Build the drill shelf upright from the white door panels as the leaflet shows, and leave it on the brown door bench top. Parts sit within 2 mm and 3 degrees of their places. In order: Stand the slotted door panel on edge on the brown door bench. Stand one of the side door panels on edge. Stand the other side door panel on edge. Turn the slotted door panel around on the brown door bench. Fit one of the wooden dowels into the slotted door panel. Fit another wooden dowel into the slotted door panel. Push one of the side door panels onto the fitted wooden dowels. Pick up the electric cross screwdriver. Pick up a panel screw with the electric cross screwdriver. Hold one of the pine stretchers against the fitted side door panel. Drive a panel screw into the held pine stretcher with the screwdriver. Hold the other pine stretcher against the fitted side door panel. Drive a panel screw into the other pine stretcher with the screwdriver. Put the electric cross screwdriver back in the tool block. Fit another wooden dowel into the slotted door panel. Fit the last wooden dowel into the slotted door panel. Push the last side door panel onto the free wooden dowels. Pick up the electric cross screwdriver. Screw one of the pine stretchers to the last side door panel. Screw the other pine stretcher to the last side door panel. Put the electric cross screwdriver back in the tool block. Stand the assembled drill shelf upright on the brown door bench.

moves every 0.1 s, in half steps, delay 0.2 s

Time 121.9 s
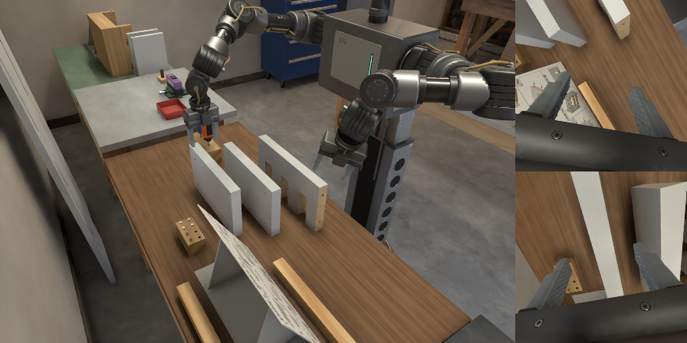C537 R452672521500600500586500551077e481581573 L546654451481593531594527478072e620580417

R527576458
R525588463
R517594472e512580467
R510590486e510580476
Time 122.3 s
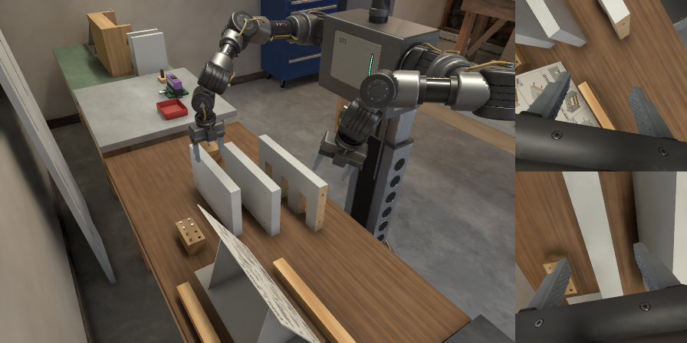C537 R456685513501600500586499551077e483590566 L546654450481593531594527478072e620580417

R503576495
R502558498
R500538500
R500522500
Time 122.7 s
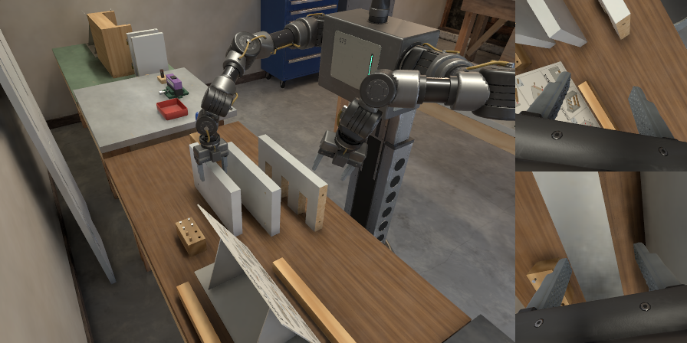C537 R458701510501600500586499551077e486605560 L546654450481593531594527478072e620580417

hold
hold
hold
hold
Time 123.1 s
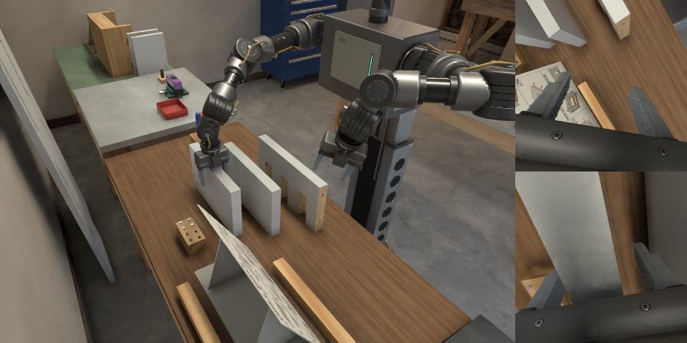C537 R458705510500600500586500551077e487609559 L546654450481593531594527478072e620580417

hold
R500500500500500500460
R500500500500500500460
R502500502500498500460
R500500502500500500460
R500500500500500500460
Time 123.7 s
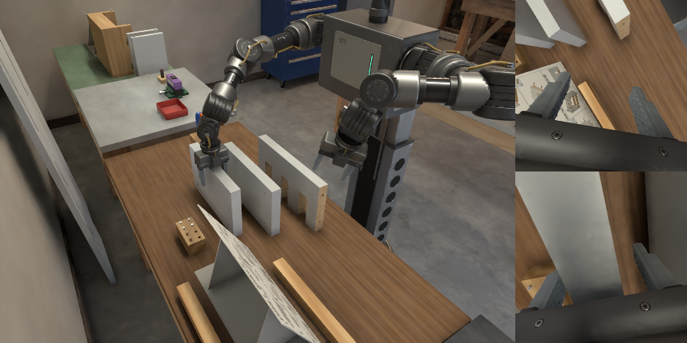C537 R458705510500600500586500551075e487609559 L546654450481593531594527478072e620580417

R500500500500500500462
hold
hold
hold
hold
